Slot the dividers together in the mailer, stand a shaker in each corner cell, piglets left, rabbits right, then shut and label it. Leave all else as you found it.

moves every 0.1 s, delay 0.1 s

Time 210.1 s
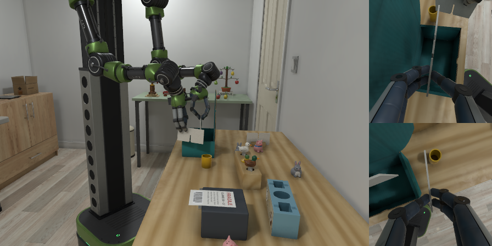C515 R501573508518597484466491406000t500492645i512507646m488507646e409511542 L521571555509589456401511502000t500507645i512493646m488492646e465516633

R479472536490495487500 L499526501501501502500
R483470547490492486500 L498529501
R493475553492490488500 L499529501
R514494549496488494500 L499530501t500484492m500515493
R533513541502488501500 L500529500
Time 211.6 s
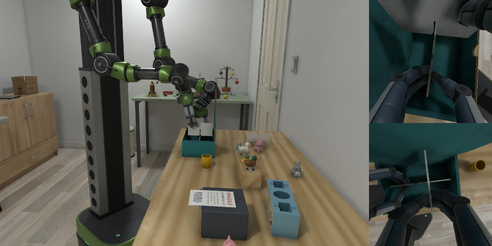C515 R512576538525596488489490401000t500492645i512507646m488507646e413511549 L521594556506590457400508503000t500507645i512493646m488492646e470515629

hold
hold
R498504500502499500500
R497509499505499499500
R498515498
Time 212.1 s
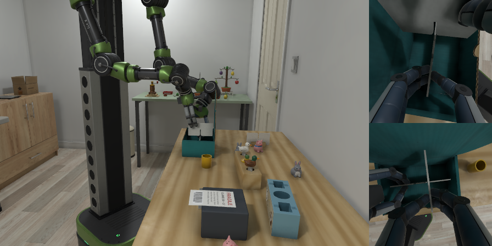C515 R512576538525596489489491401000t500492645i512507646m488507646e413511549 L521594556506590457400508503000t500507645i512493646m488492646e470515629

R499518499
R499519500
R498518501
R498516501 L499500500
R499514501 L499501500
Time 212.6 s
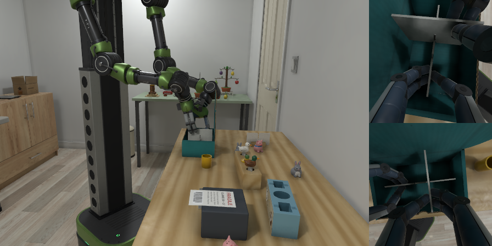C515 R512583538526596493490495401000t500492645i512507646m488507646e414510548 L521594556506590457400508503000t500507645i512493646m488492646e470515629

R499514501 L499501500
R499515501
R499517501
R500517501
R499512501
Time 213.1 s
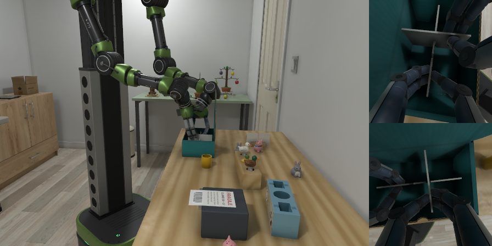C515 R512590538526596493490495401000t500492645i512507646m488507646e416509547 L521595555506590457400508503000t500507645i512493646m488492646e471514628

hold
R499501500
hold
hold
R499499500t500508496i500493497m500492497 Lt500488495i500512495m500511495
